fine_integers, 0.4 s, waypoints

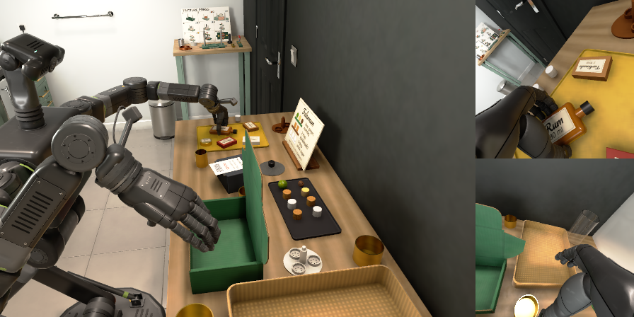R 474 -407 315, 7 23 -97, 96 -28 0, 96, tips 15 -12 123, 21 106 124, 4 106 125, -13 107 122, -28 104 102. L 500 571 24, 0 0 -100, -29 -96 0, 59, tips 15 -6 124, 21 -82 125, 4 -79 126, -12 -78 122, -27 -79 109. Base. Camera 577 -878 731, -1 86 -51, 100 -1 -3
47408,-40737,31473,-23913,-17892,-2890,9600,1495,-1204,12306,2111,10564,12424,396,10632,12533,-1254,10667,12163,-2814,10435,10223,50022,57066,2355,31056,-4537,-55,5920,1516,-606,12413,2098,-8173,12544,416,-7878,12561,-1233,-7809,12164,-2710,-7944,10931,0,0,0

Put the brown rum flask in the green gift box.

47411,-40750,31468,-23907,-17888,-2899,9600,1492,-1200,12307,2113,10562,12425,393,10631,12533,-1256,10666,12164,-2815,10434,10224,50032,57062,2342,31054,-4537,-54,3980,1577,-3428,12042,2110,-6657,12321,406,-7122,12350,-1246,-7384,12083,-2717,-7513,10936,-5,-1,-1
